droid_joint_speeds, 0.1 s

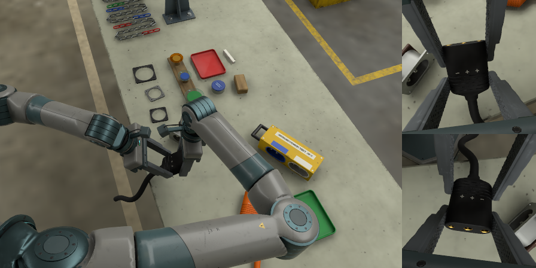R joints 61 65 -68 118 86 -85 -59, 487 -333 98, -5 18 -98, 94 33 1, 69. L joints 64 -3 -86 102 47 -70 -148, 472 -287 93, 19 -54 -82, -94 -33 0, 66. Torso joints 782. Camera 19 -479 1032, 53 10 -84, 22 -97 2

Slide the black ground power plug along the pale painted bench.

[0.00, 0.00, 0.00, 0.00, 0.00, 0.00, 0.00, 0.54, -0.01, -0.01, -0.01, -0.02, 0.00, 0.00, 0.01, 0.28, 0.000]
